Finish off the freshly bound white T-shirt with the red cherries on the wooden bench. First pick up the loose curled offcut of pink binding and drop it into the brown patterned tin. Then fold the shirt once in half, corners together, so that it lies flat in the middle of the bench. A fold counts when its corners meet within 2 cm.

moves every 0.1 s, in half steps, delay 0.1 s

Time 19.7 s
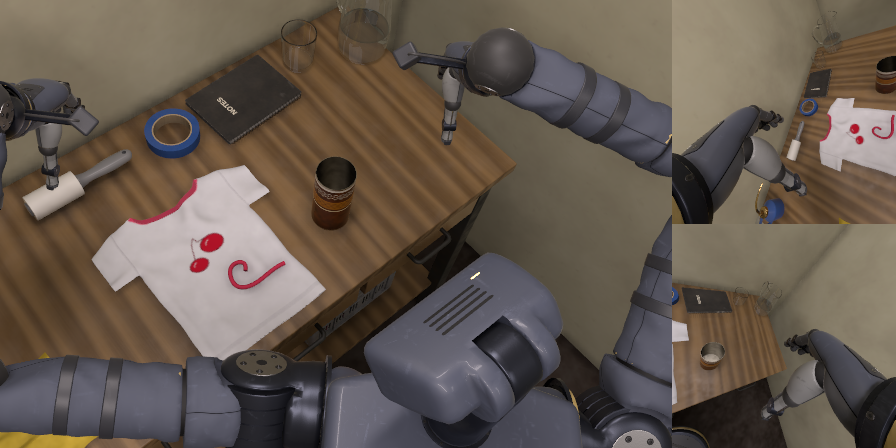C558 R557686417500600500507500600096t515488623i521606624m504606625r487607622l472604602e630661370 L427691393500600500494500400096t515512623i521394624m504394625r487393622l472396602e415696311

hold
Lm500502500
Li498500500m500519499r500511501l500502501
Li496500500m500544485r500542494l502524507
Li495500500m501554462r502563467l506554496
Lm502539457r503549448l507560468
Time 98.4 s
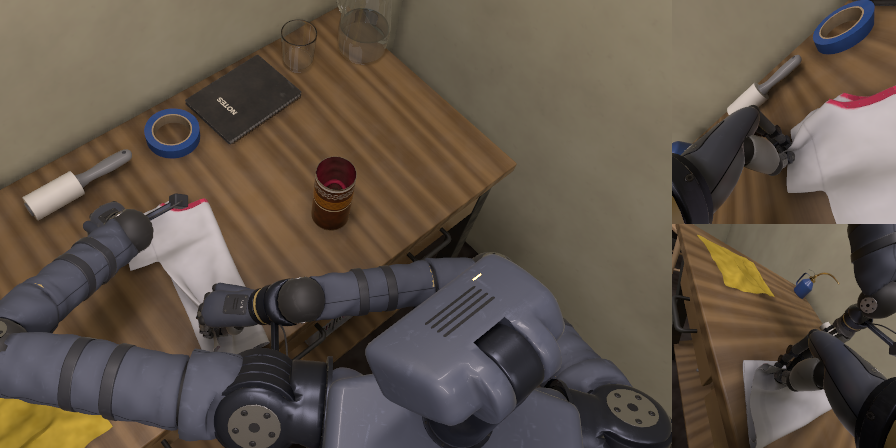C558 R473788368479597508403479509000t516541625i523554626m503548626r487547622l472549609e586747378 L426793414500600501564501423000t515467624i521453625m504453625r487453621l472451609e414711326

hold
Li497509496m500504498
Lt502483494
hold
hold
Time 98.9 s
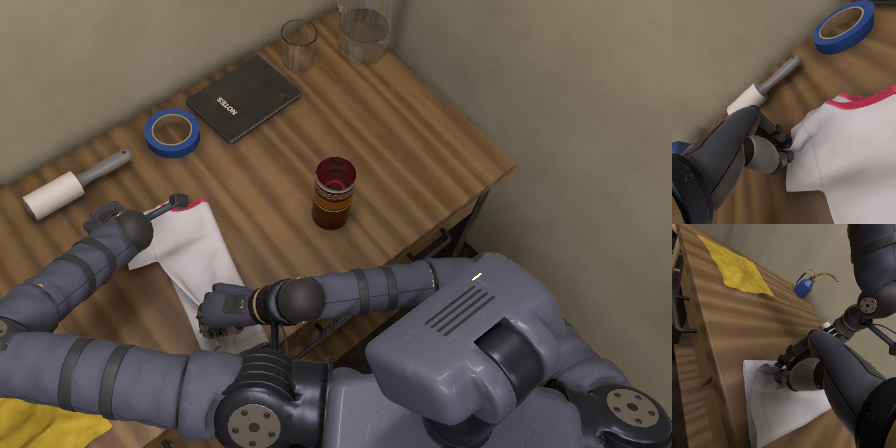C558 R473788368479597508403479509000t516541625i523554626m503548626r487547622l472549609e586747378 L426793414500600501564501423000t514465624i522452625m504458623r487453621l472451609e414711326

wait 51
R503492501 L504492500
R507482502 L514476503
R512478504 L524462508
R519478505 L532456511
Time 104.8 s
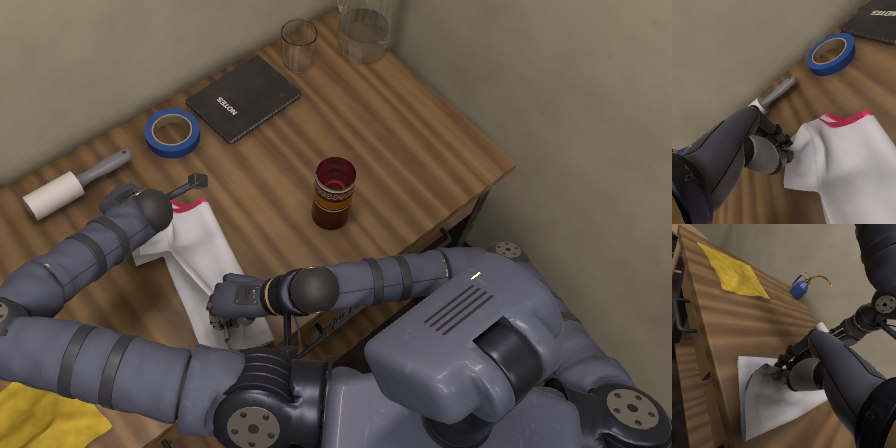C558 R479781370479597508403479509000t516541625i523554626m503548626r487547622l472549609e590744381 L436781418499600501564501423000t514464624i522452625m504458623r487453621l472451609e415706330

R523484508 L542470520
R523486510 L540472521
R520490507 L535476519
R516494507e513502501 L527482513
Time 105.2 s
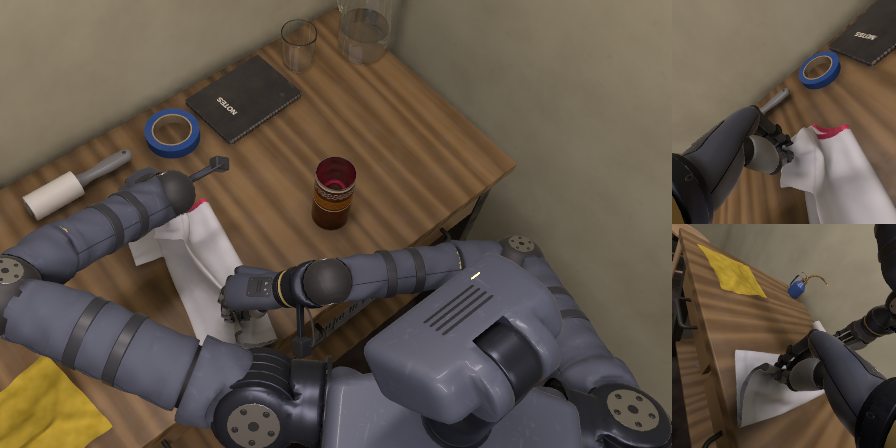C558 R483778372479598508403479509000t516541625i523554626m503548626r487547622l472549609e595742383 L444775422499600501564501423000t514464624i522452625m504458623r487453621l472451609e419695340

R508496503 L516490507
R503498501
L500498500
hold
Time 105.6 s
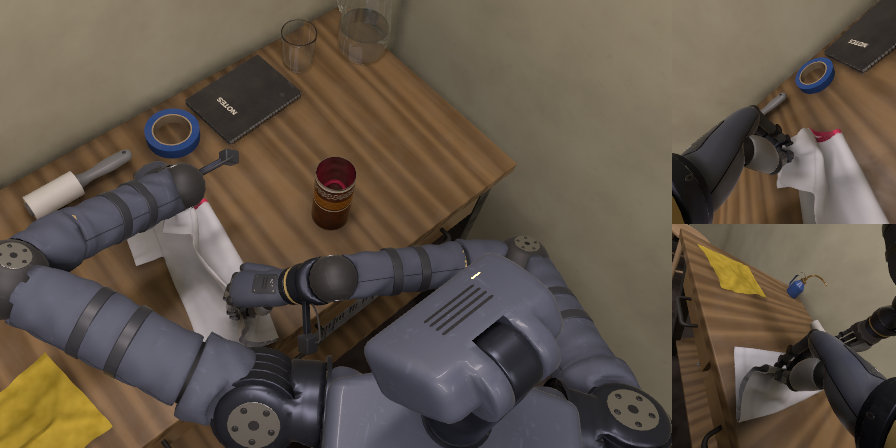C558 R485777373479597508403479509000t516541625i523554626m503548626r487547622l472549609e597742384 L447773424500600500564501423000t514464624i522452625m504458623r487453621l472451609e421692343

hold
hold
hold
hold
L502500499
hold
hold
L500500500
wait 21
L514496509
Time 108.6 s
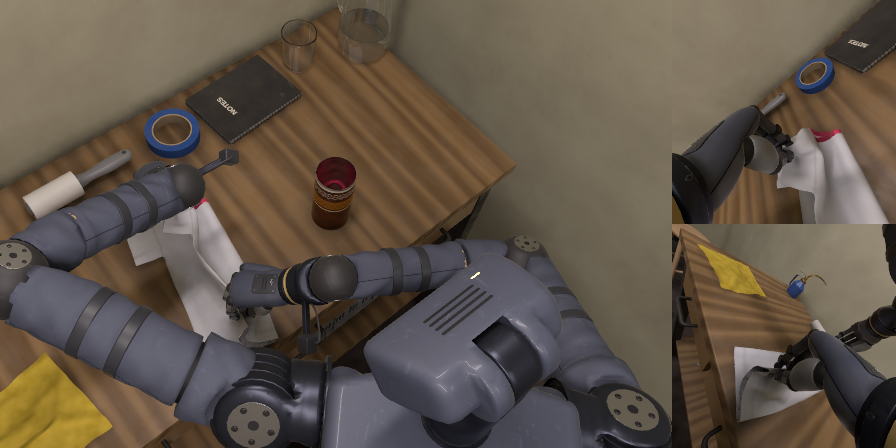C558 R485777373479598508403479509000t516541625i523554626m503548626r487547622l472549609e597742384 L447773424500600500564501423000t514464624i522452625m504458623r487453621l472451609e421692343

L529494519
L535492523
L534492521
L528492517
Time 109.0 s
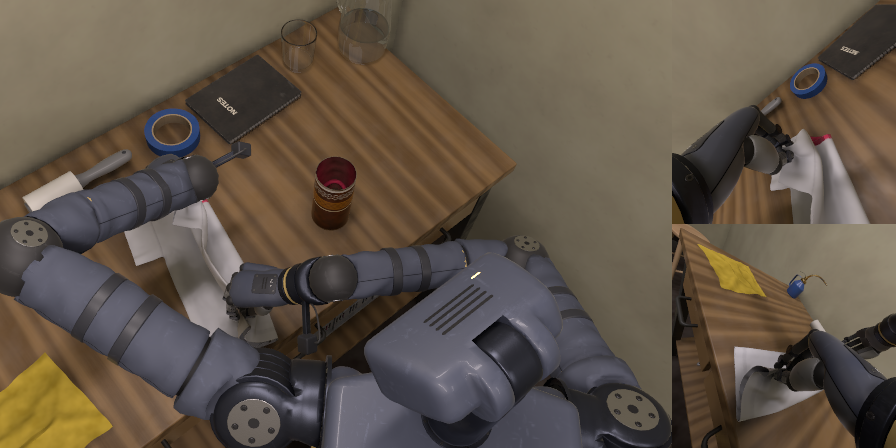C558 R485777373479598508403479509000t516541625i523554626m503548626r487547622l472549609e597742384 L453772427499600500564501423000t514464624i522452625m504458623r487453621l472451609e424688349

L522494513
L514496509
L508498505
hold
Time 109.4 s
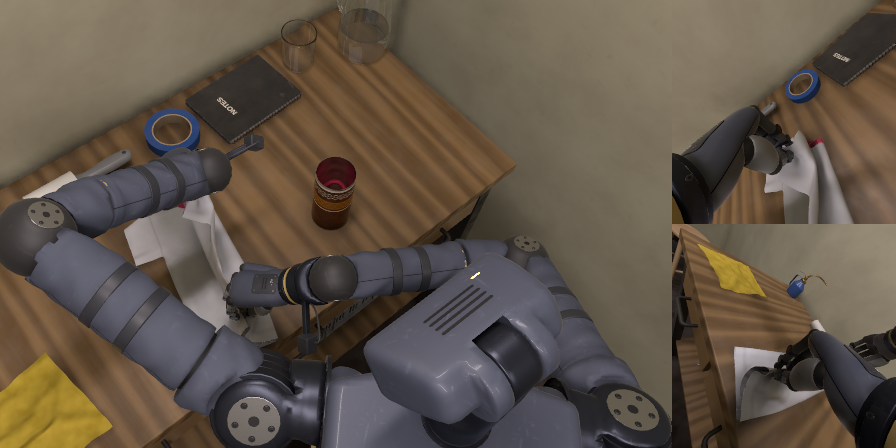C558 R485777373479598508403479509000t516541625i523554626m503548626r487547622l472549609e597742384 L457771430499600500564501423000t514464624i522452625m504458623r487453621l472451609e428685354

hold
hold
hold
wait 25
R494504496 L484506491
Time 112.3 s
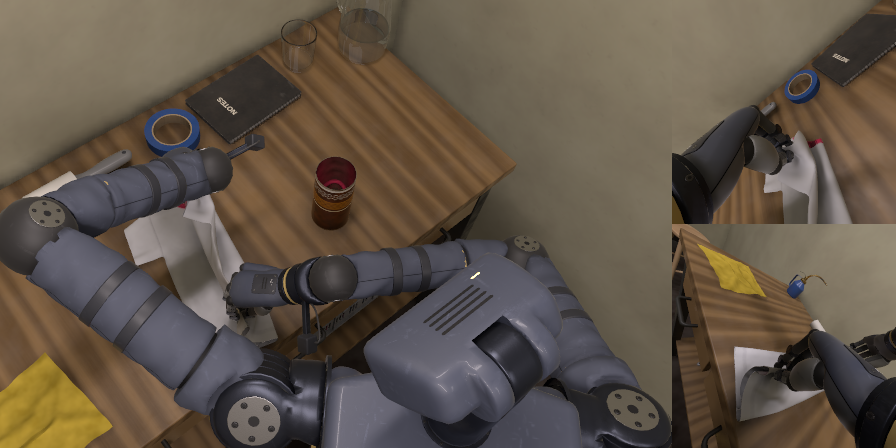C558 R485777373479598508403479509000t516541625i523554626m503548626r487547622l472549609e597742384 L457771430500600500564501423000t514464624i522452625m504458623r487453621l472451609e428685355

R488508492 L468510484
R485510489 L460514479
R482512487 L457516478
R484514487 L457520478
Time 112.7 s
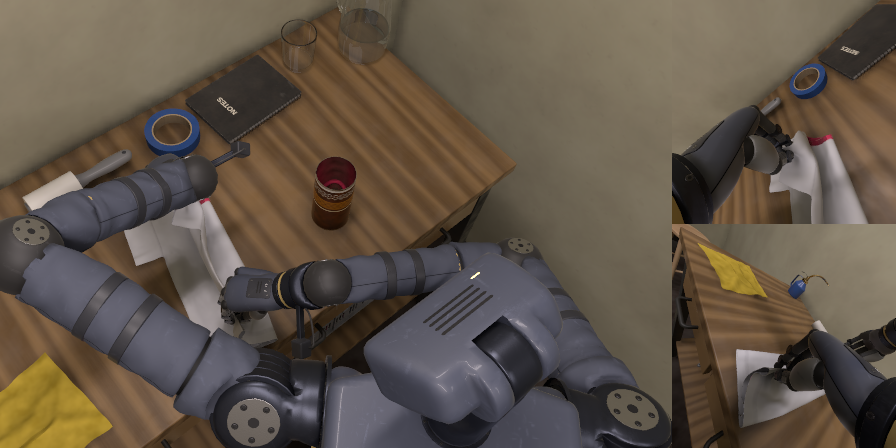C558 R482779371480598508403479509000t516541625i523554626m503548626r487547622l472549609e595743383 L450773427500600500564500423000t514464624i522452625m504458623r487453621l472451609e425688350

R486514491 L458522480
R486514491 L460526479
R487516488 L460528479
R488516490 L462532480
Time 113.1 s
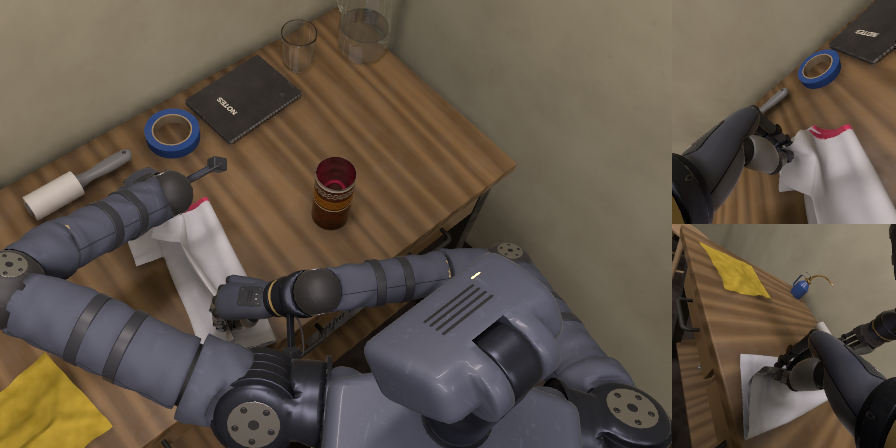C558 R479782369480598508403479509000t516541625i523554626m503548626r487547622l472549609e591745381 L441779422500600500564500423000t514464624i522452625m504458623r487453621l472451609e420695341

R488516492 L466534483
R490518491 L468536484
R491518493 L471534485
R492514495 L479528489
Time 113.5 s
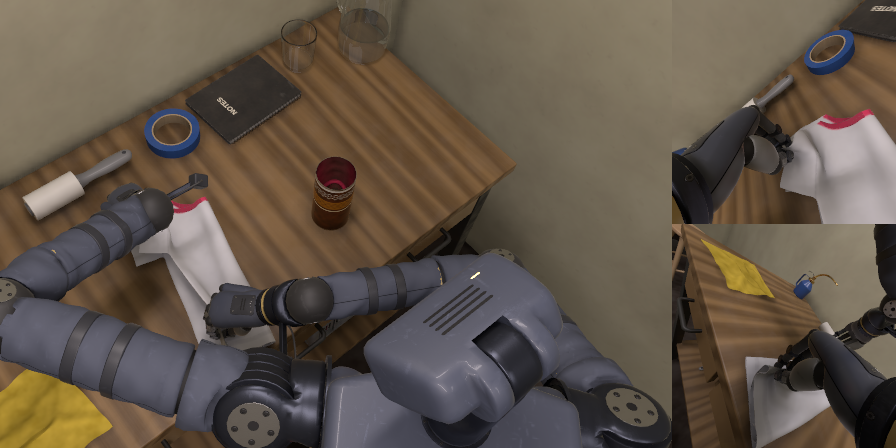C558 R476786367480598508403479509000t516541625i523554626m503548626r487547622l472549609e589747380 L434786419500600500564501423000t514464624i522452625m504458623r487453621l472451609e417701335

R494508496 L484522493
R499504496 L492512497
R499502498 L497504499
hold
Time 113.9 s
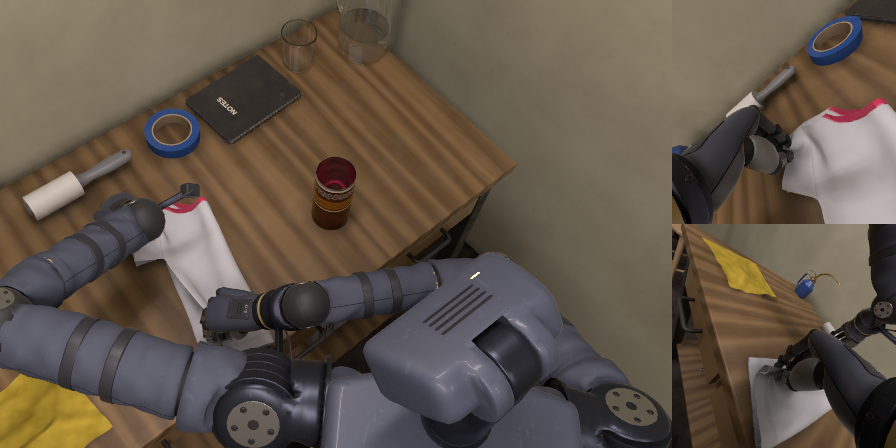C558 R475788366479598508403479509000t516541625i523554626m503548626r487547622l472549609e587748379 L431790417500600500564501423000t514464624i522452625m504458623r487453621l472451609e416704333

L499500498
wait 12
R502500499
hold
hold
hold
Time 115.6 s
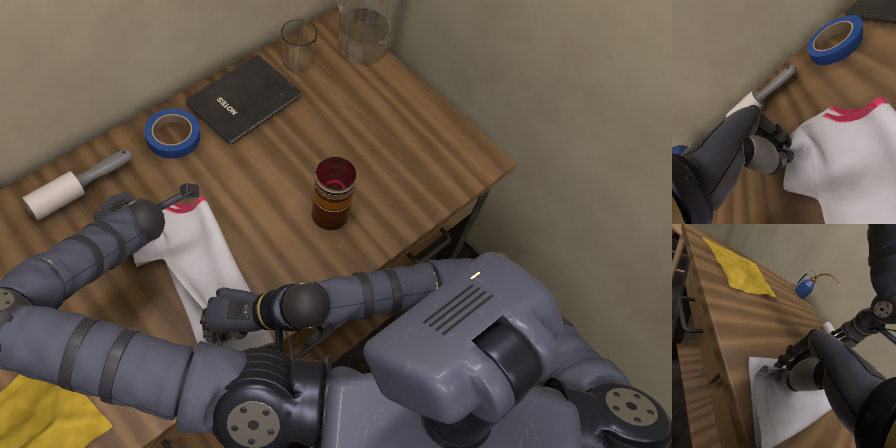C558 R475788366479598508403479509000t516541625i523554626m503548626r487547622l472549609e587748379 L431790417500600500564501423000t514464624i522452625m504458623r487453621l472451609e416704333

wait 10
R500500500
hold
hold
hold
L501500502
R495498504 L500494511
R491496510 L500490517
R492498512 L497494520
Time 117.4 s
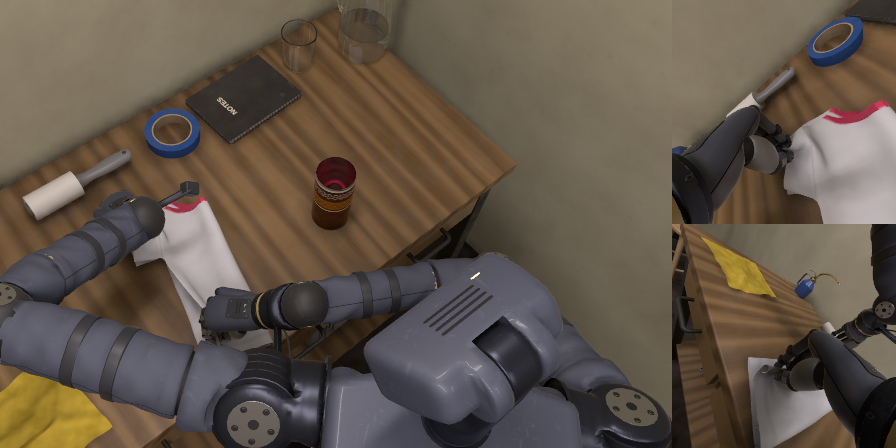C558 R474788367479598508403479509000t516541625i523554626m503548626r487547622l472549609e587748378 L430790419500600501564501423000t514464624i522452625m504458623r487453621l472451609e416703334

R494502511 L497500520
R496502506 L498502511
R498500501 L498500505
hold
